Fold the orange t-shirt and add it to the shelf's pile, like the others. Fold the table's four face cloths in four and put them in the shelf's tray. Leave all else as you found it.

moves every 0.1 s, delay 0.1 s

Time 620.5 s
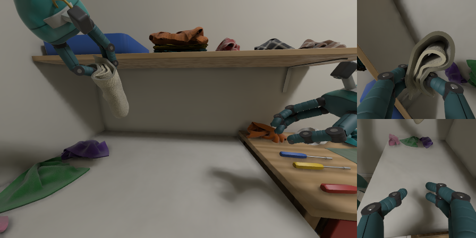C517 R559524314420558518514488598035t500473646i512526646m488525647e625509234 L455489333513563576439566456005t500515646i512493648m488493648e377455262 E503517

L499495499502510511500
L498495500501509512500
L498496500501509512500
L498496499502509512500
L498496499502509512500
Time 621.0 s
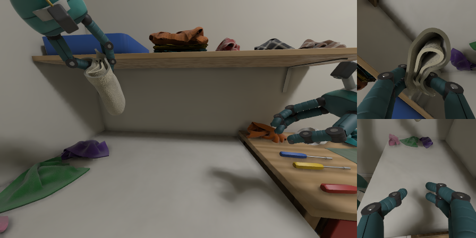C517 R560526310420558518514488598035t500473646i512526646m488525647e626511230 L455488328513564576419551471005t500515646i512493648m488493648e378454257 E503517

L499496499501510511500
L498495500501510511500
L498495500502509512500
L498495500502509512500
L499496499502510512500
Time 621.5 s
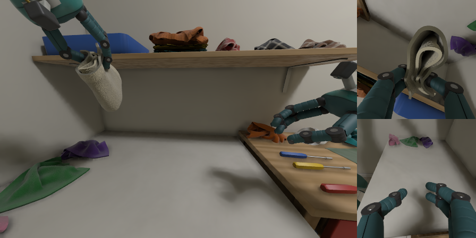C517 R559524314420558518514488598035t500473646i512526646m488525647e625509234 L453484332512564576406532488005t500515646i512493648m488493648e377450260 E503517

L498496499502510512500
L498495500501509511500e500493497
L498495500501509511500e501492497
L498495500502509512500
L498496500502509512500
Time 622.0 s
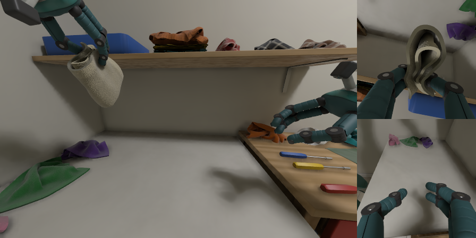C517 R560526310420558518514488598035t500473646i512526646m488525647e626511230 L453484328511564576401510506005t500515646i512493648m488493648e377449255 E503517

L498495500502509512500
L498494500502509512500
L498495500502509512500
L498495500502509512500
L498495500502508512500
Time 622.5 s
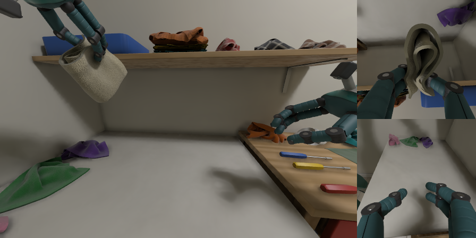C517 R560526310420558518514488598035t500473646i512526646m488525647e626511230 L452481328509564576403487523005t500515646i512493648m488493648e377448254 E503517

L498495500502508513500
L498495500502509513500
L498494501501509512500
L498494500501509512500
L498495500502509512500
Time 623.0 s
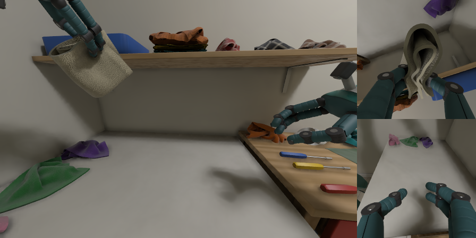C517 R560526310420558518514488598035t500473646i512526646m488525647e626511230 L450478328507563577414464537005t500515646i512493648m488493648e378446253 E503517

L498495500502509512500
L498494500502509512500
L497494500502508512500
L497494500502508512500
L498494500502509512500
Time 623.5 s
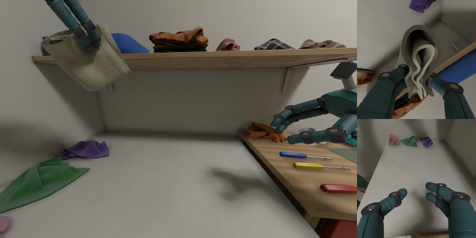C517 R560526310420558518514488598035t500473646i512526646m488525647e626511230 L449475328505561579432444548005t500515646i512493648m488494648e378444252 E503517

L498494500502509512500
L498494500502509513500
L497494500502509513500
L497494500502509512500
L497494500502509512500
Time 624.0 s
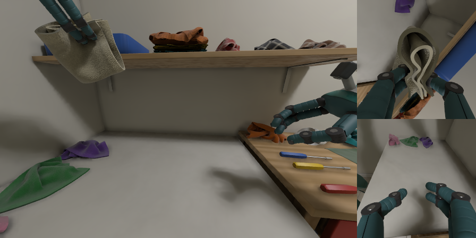C517 R560526310420558518514488598035t500473646i512526646m488525647e626511230 L448472328504559580456429555005t500515646i512493648m488494648e377443251 E503517

L497494500502509512500
L498494500502508512500
L498494500502508512500e500494496
L498494500502509512500
L497494500501509512500
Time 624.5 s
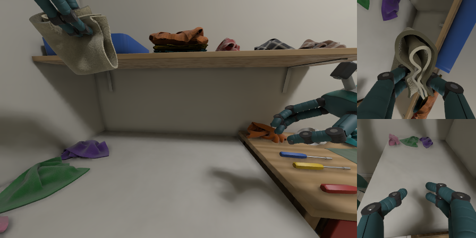C517 R560526310420558518514489598035t500473646i512526646m488525647e626511230 L446468328504557582483420557005t500515646i512493648m488494648e376441248 E503517

L497494500501507511500
L498496501501506508500
L499497500501505506500
hold
hold
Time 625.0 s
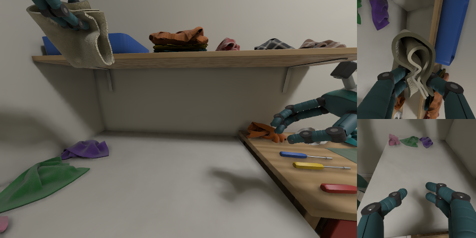C517 R559524314420558518514488598035t500473646i512526646m488525647e625509234 L444464332504556583503417556005t500515646i512493648m488494648e375439251 E503517

hold
hold
hold
hold
hold
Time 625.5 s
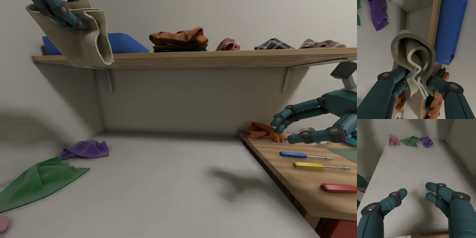C517 R559524314420558518514488598035t500473646i512526646m488525647e625509234 L444464332504556583502417556005t500515646i512493648m488494648e375439251 E503517

hold
hold
hold
hold
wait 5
L500495500
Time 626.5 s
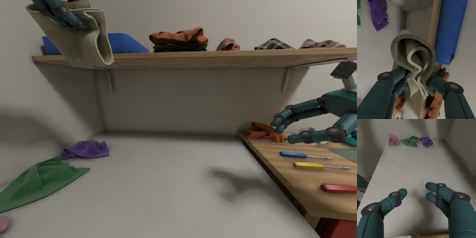C517 R559524314420558518514488598035t500473646i512526646m488525647e625509234 L444464332504556583502417556005t500515646i512493648m488494648e375439251 E503517

L499490501
L499485501501500500500
L499481501
L499478502501500500500
L500477504
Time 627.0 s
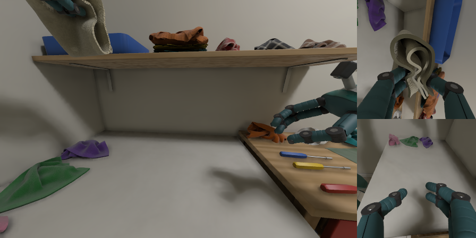C517 R559524314420558518514488598035t500473646i512526646m488525647e625509234 L444455333504555583502417555005t500515646i512493648m488494648e376437251 E503517

L500478505501500501500
L499478505502500501500
L499479505
L499479506501501500500
L499480507
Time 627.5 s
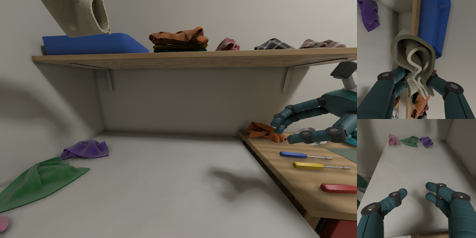C517 R559524314420558518514488598035t500473646i512526646m488525647e625509234 L443443336504554584503416554005t500515646i512493648m488494648e378434253 E503517

L499481507501500500500
L499481508502500500500
L500482510502500500500e506493503
L500483512
L500483513501500500500
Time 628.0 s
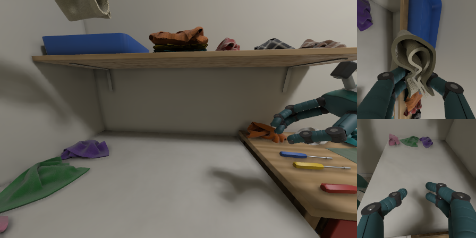C517 R559524314420558518514489598035t500473646i512526646m488525647e625509234 L443433341504552585503415552005t500515646i512493648m488494647e382431255 E503517

L499483515502500500500
L499483517
L500485517
L500487516501500500500
L500490513
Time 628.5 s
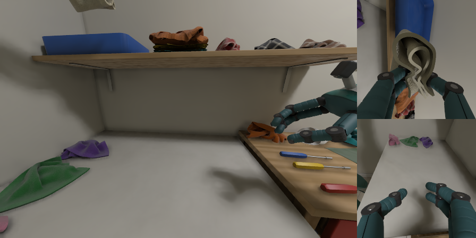C517 R559523314420558518514488598035t500473646i512526646m488525647e626509234 L443424350505551586502414551005t500515646i512493648m488494647e387429260 E503517

L500493509
L499497505501500500500
hold
L500500500
hold
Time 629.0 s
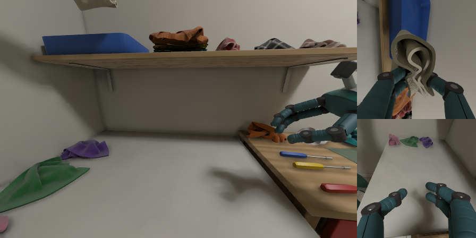C517 R559523314420558518514488598035t500473646i512526646m488525647e626509234 L443422352505550587502413550005t500515646i512493648m488494647e388429261 E503517

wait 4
B506502500
B518506500
B532511500
B544515500
B549516500
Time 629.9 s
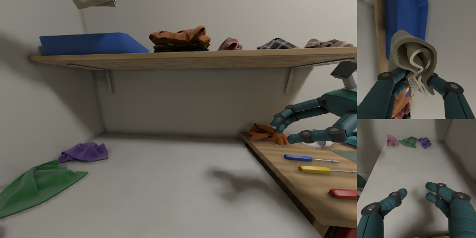C516 R558526318420558518513488598035t500473646i512526646m488525647e624511242 L441424354504550587502413550005t500515646i512493648m488494647e387431267 E503517

B548516500
B540513500
B527509500
B511504500
hold
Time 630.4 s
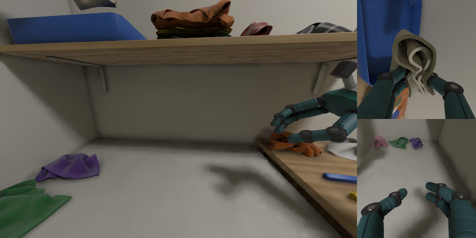C517 R558525311421558518514489598035t500473646i512526646m488525647e624509230 L441424350505550586502414550005t500515646i512493648m488494647e387429258 E503517

hold
B501500500
hold
hold
hold
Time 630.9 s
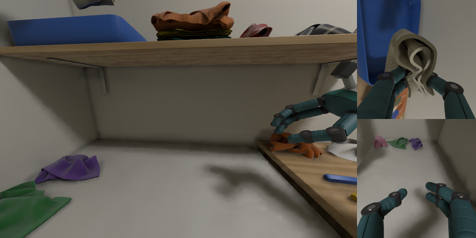C517 R558525310420558518514489598035t500473646i512526646m488525647e624510230 L442424349505550586502413550005t500515646i512493648m488494647e387430258 E503517

hold
hold
hold
hold
hold
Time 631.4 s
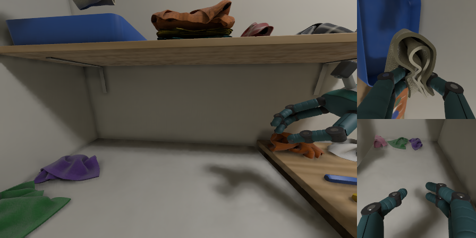C517 R558524310420558518514489598035t500473646i512526646m488525647e624510229 L442423348505550587502413550005t500515646i512493648m488494647e387429257 E503517

hold
hold
hold
hold
hold
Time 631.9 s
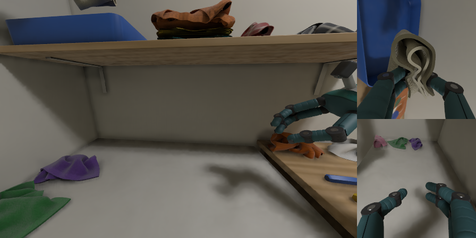C517 R558524309420558518514488598035t500473646i512526646m488525647e624510229 L442423348505550587502413550005t500515646i512493648m488494647e387429257 E503517

hold
hold
hold
hold
hold
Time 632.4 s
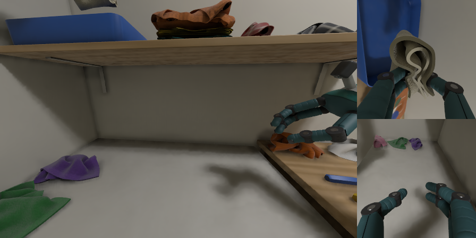C517 R558524309420558518514488598035t500473646i512526646m488525647e624510229 L442423348505550587502413550005t500515646i512493648m488494647e387429257 E503517

hold
hold
hold
hold
hold
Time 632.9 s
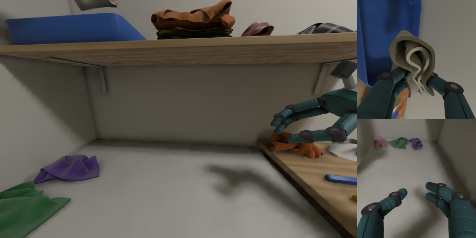C517 R558524309420558518514488598035t500473646i512526646m488525647e624510229 L442423348505550587502413550005t500515646i512493648m488494647e387429257 E503517

hold
hold
hold
hold
hold
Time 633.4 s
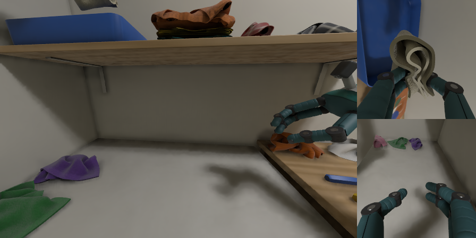C517 R558524309420558518514488598035t500473646i512526646m488525647e624510229 L442423348505550587502413550005t500515646i512493648m488494647e387429257 E503517

L500501504
L501501509
L502502515
L503503518
L503504519501500500500
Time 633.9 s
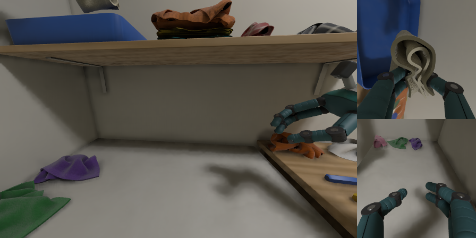C517 R558524309420558518514488598035t500473646i512526646m488525647e624510229 L442424353505550586502413550005t500515646i512493648m488494647e390430260 E503517

L503505520
L503506520
L502507519
L502508519501500501500
L502508518
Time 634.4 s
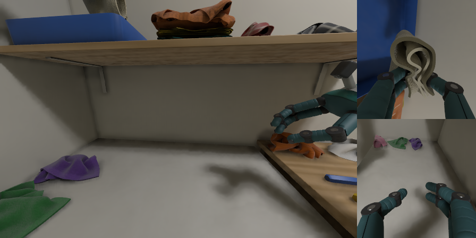C517 R558524309420558518514488598035t500473646i512526646m488525647e624510229 L444427363505549587502413549005t500515646i512493648m488494647e395432265 E503517

L502509518501500500500
L501509517
L502510516
L501510515
L502510515
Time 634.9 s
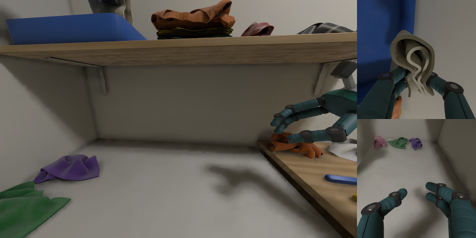C517 R558524309420558518514488598035t500473646i512526646m488525647e624510229 L445432373505549587502413549005t500515646i512493648m488494647e399435270 E503517

L501511515
L501513514
L500514513
L500515513e505503505
L501516512
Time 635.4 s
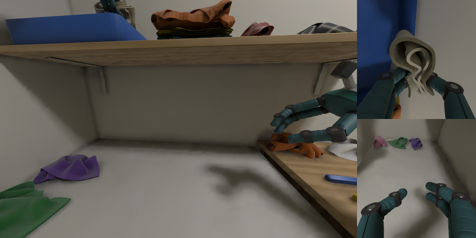C517 R558524309420558518514488598035t500473646i512526646m488525647e624510229 L445439381505549587502413549005t500515646i512493648m488494647e402438274 E503517

L501516511
L500516510499500500500
L500512508
L501509505
L500505502
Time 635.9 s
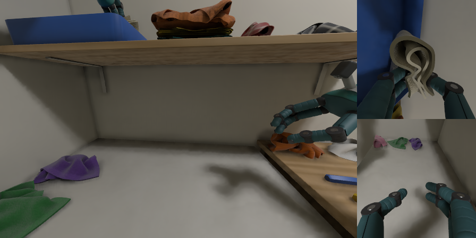C517 R558524309420558518514488598035t500473646i512526646m488525647e624510229 L446447386505549587502413549005t500515646i512493648m488494647e404441276 E503517

hold
hold
hold
hold
hold
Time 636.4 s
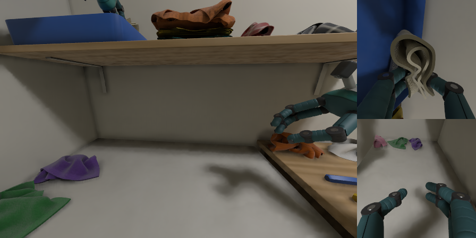C517 R558524309420558518514488598035t500473646i512526646m488525647e624510229 L446448387505549587502413549005t500515646i512493648m488494647e404441276 E503517

hold
hold
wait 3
L500501500
L500503500499500501500
L500505499498500501500
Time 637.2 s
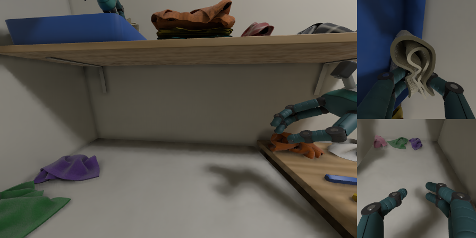C517 R558524309420558518514488598035t500473646i512526646m488525647e624510229 L446448387504550587503413550005t500515646i512493648m488494647e404441276 E503517

L500505498497500500500
L500505498
L500505499498501500500
L499505499497501501500
L499505498497500501500
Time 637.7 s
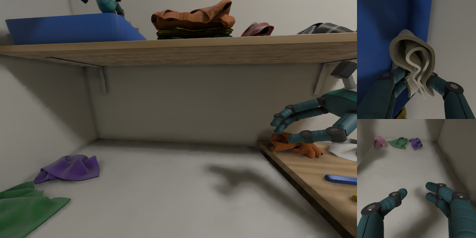C517 R558524309420558518514488598035t500473646i512526646m488525647e624510229 L445451386505554584503416554004t500515646i512493648m488494647e404442276 E503517

L501505498498500500500
L500505498498500500500
L499505498498500500500
L500505497497500500500
L500505497497500501500
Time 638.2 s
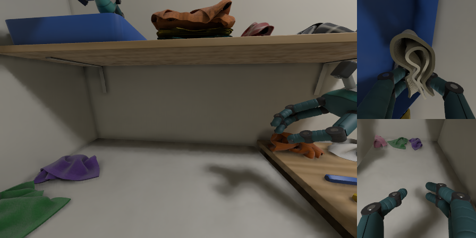C517 R558524309420558518514488598035t500473646i512526646m488525647e624510229 L445454384504558581503418558004t500515646i512493648m488494648e404442277 E503517

L500505498498500501500
L500505498498500500500
L500505497497500500500
L499504497497500500500
L500504498497500500500
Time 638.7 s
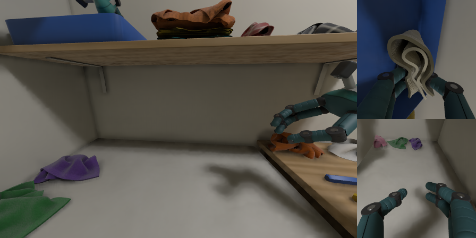C517 R558524309420558518514488598035t500473646i512526646m488525647e624510229 L445457383504562579503421561004t500515646i512493648m488494648e404442277 E503517

L500505497
L500505497497501501500
L499505497497500501500
L500504497497500500500
L500504496497500500500
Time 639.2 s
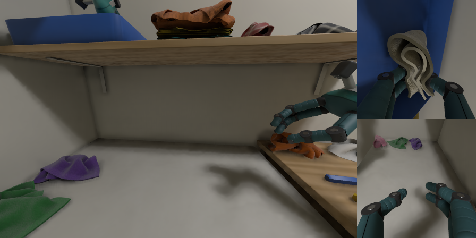C517 R558524309420558518514488598035t500473646i512526646m488525647e624510229 L445460381504565576504424565004t500515646i512493648m488494648e404443277 E503517

L500504496497500500500
L500504496
L500504496498500500500
L499503496497500500500
L499503496497500500500
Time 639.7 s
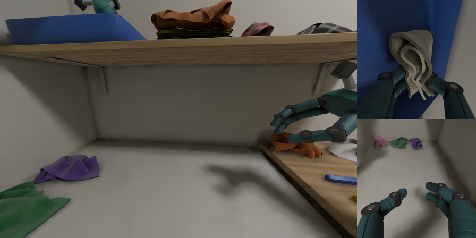C517 R558524309420558518514488598035t500473646i512526646m488525647e624510229 L445462379504569572504428569004t500515646i512493648m488494648e404443277 E503517

L500503496497500500500
L500504496497500501500
L500503496497500501500
L500503496
L500503496498500500500
